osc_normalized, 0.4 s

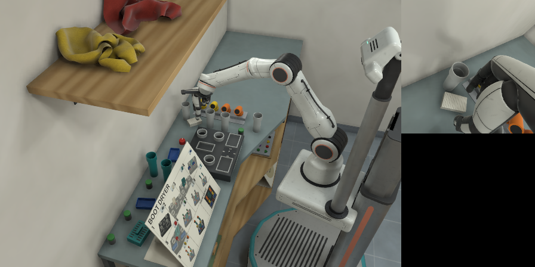R 766 -79 90, 2 10 -99, 67 -74 -6, 38, tips 22 25 176, 22 108 178, 9 62 106, -14 57 94, -30 55 84. Base. Camera -83 1137 1283, 42 -61 -67, -84 -55 -2

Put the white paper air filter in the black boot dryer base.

[0.074, -0.027, -0.079, 0.027, -0.009, -0.068, 0.43, 0.000, 0.000, 0.000, 0.000, 0.000, 0.000, 0.000, 0.000, 0.000, 0.000, 0.000, 0.000, 0.000, 0.000, 0.000, 0.000, 0.000, 0.000]
